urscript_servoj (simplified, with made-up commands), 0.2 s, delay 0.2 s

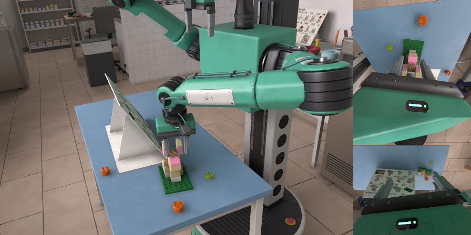R joints 128 17 -67 115 -42 100 -70, 260 -4 467, 0 0 -100, 0 100 0, 110. L joints 107 46 -108 118 104 -73 -47, 488 163 153, -7 -13 -99, 91 -43 0, 47. Torso joints 509. Base. Camera 899 839 645, -47 -77 -43, -83 55 -6
right: servoj([2.2424, 0.2941, -1.1740, 2.0050, -0.7267, 1.7512, -1.2145])
right: rq_move(0)
left: servoj([1.8620, 0.7978, -1.8905, 2.0550, 1.8132, -1.2824, -0.8240])
left: rq_move(145)
set_torso([0.509])
set_base([0.000, 0.000, 0.0000])

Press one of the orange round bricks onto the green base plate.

right: servoj([2.2446, 0.2939, -1.1726, 2.0016, -0.7242, 1.7542, -1.2152])
left: servoj([1.7207, 0.9049, -1.9214, 1.8490, 1.8713, -1.2179, -1.2328])
set_torso([0.508])
set_base([0.000, 0.000, 0.0001])
